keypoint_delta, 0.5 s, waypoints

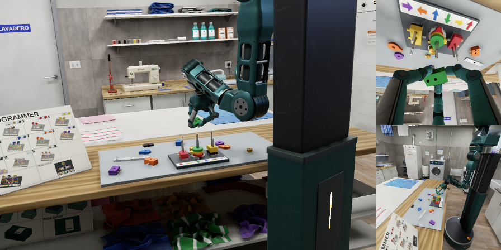R 14 300 1290, -28 83 48, -96 -27 -8, 32, tips 0 -24 152, 20 12 151, -22 13 152. Base. Camera 473, -1 23 97, 100 5 0

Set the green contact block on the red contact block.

R440486527520523434570553391t500507497i493497497m510492495
